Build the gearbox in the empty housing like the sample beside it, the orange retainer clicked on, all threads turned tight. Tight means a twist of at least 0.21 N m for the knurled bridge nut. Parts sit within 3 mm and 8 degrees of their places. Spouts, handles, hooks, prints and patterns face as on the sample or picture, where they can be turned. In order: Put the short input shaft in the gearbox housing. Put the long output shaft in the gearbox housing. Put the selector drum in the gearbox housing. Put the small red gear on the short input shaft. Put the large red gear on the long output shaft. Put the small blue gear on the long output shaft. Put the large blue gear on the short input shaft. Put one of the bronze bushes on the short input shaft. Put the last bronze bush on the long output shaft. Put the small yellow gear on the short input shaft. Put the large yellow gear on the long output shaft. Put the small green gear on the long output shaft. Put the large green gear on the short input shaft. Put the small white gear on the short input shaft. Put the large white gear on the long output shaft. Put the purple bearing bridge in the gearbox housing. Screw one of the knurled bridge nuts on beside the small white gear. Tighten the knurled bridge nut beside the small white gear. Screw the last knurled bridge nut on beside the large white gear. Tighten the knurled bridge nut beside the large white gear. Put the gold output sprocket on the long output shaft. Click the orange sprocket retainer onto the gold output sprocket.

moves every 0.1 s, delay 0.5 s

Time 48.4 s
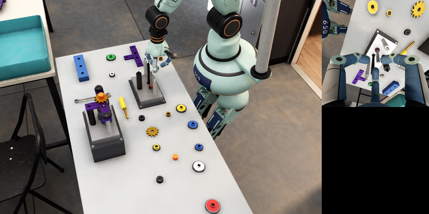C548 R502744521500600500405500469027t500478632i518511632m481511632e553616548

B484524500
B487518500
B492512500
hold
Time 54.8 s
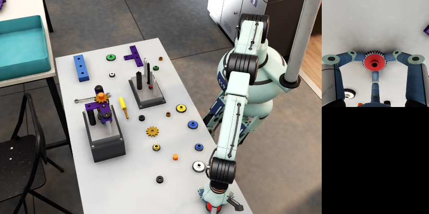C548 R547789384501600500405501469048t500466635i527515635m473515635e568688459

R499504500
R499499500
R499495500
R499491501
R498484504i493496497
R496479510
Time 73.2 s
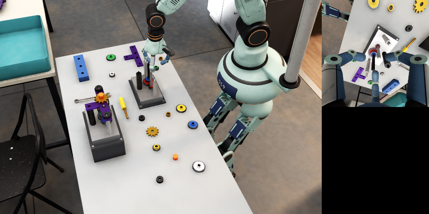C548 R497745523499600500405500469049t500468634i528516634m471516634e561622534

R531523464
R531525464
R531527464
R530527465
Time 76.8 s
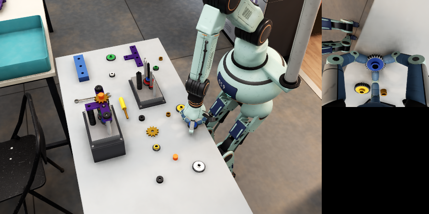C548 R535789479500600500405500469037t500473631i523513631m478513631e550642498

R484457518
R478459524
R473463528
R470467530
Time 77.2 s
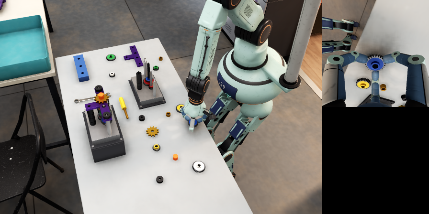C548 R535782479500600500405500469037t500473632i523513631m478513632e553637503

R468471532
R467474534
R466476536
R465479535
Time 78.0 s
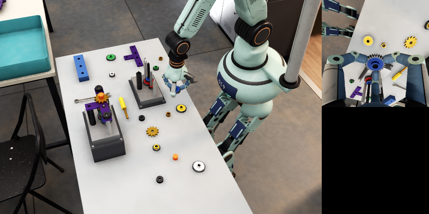C548 R512753504500600499405500468037t500473632i523513631m478513632e562623528

R474507526
R485514515
R493513506
R499506502
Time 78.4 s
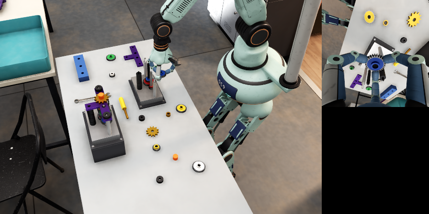C548 R495747522500600499405500469037t500473632i523513631m478513632e558623533

R500501500
hold
hold
R501504499
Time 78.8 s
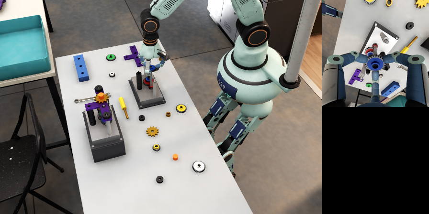C548 R489751528501600500405500469037t500473632i523513631m478513632e551627534

R501507499
R501508500500501500500
R500508500
R500514500
R500520500
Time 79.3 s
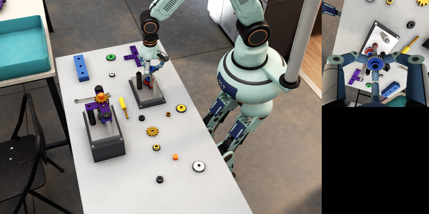C548 R489751528500600500405500469037t500473632i523513631m478513632e551627534

R500524500
R500527500
R500522500m507495496
R500515500t500504499i495497498m505496497
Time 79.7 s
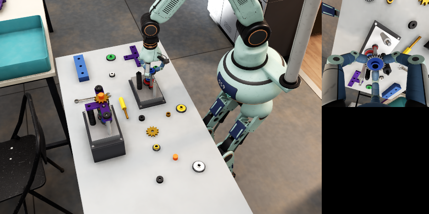C548 R489755527500600500405500469037t500473632i523513631m478513632e548629534

R500507500t500501499i498499499m502499499
Rt500499500i501501500m499501500
Rt500497500i503502500m497502500
Rt500496500i504502501m496502500
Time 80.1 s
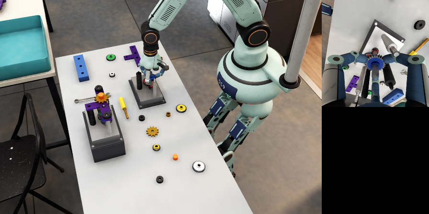C548 R489766527500600500405500469037t500473632i523513631m478513632e541634533

hold
Rt500497501m497502501
hold
hold
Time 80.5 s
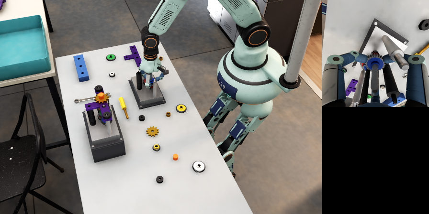C548 R489769527500600500405500469040t500472632i524514632m476514632e540635532

hold
R500488500
R500475500t500505500i496498500m504497500
R501462499
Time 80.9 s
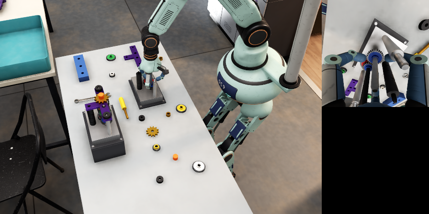C548 R489769528500600500405500469048t500468633i527516633m472516633e540635532

R503456497500501500500i496497500m505497500
R509459487500504500500t500507500i496497500m505498500
R516469474500507500500i496497500m505498500
R522481463500511499500t500503499i497499499m503499499
R525495457500513499500t500501500i498499500m502499500
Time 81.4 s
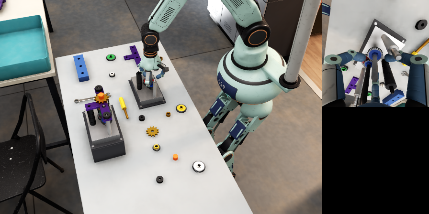C548 R489759527500600500405500469042t500471633i525514633m474514633e546630533

R525510456500513500500t500501498i497499498m503498498
R523521459500512500500t500501500i499500500m501499500
R520534465499510500500t500501499i497498499m503498499
R516542471499508500500t500500501i501500501m499500501
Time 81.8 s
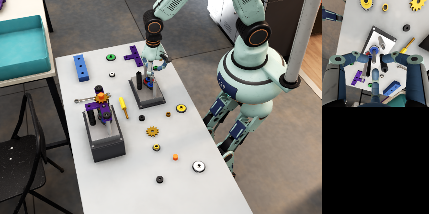C548 R494746519499600500403499477032t500477633i521512633m479512633e558623532

R511548481499506499500
R506549488499504500500
R503540495
R502528498
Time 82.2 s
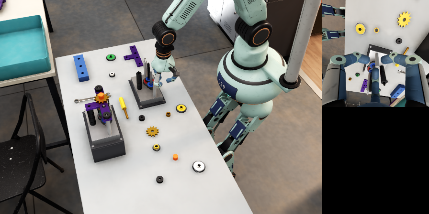C548 R505754499499600501400499497028t500478632i519511632m481511632e558625525

R501513500
hold
hold
R499500500
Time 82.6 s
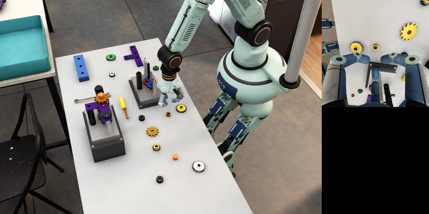C548 R509773494500600501400500504029t500478633i519511632m481511633e547635516

hold
R500506500
R500515501
R500523501
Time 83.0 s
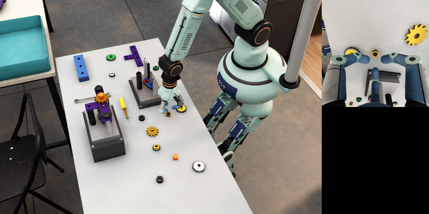C548 R509777494500600500400500503029t500478633i520511632m481511633e545637514

R500526500
R500522499
R500514499
R500506500500500500500
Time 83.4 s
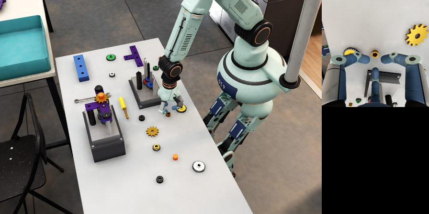C548 R509781494500600500400500503029t500478633i520511632m481511633e543639513

hold
Rt500505500i496498500m504498500
hold
hold
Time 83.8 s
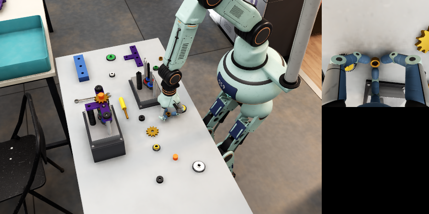C548 R509789494500600500400500503029t500478633i520511632m481511632e538645510

Rt500503501i496498501m504498501
Rt500503501i496498501m504498501
hold
Rt500500499i498499499m502499499
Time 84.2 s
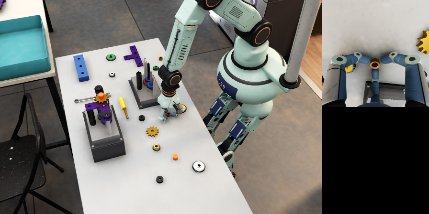C548 R509789494500600500400500503023t500481632i517510632m483510632e537645510

Rt500502497i495497496m505497496
Rt500504496i492496494m508496494
hold
hold
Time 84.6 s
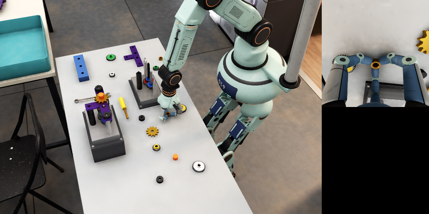C548 R509789494500600500400500503017t500484633i515508633m486508633e537645510

hold
R500497500
R501492501
R501482504
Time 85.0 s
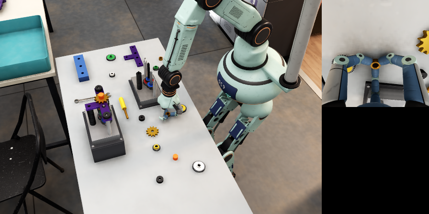C548 R509789494500600500400500503016t500484631i514508632m486508632e537645510

R502472508500499500500
R503464518500496500500
R504460528500494500500
R501459534500493499500
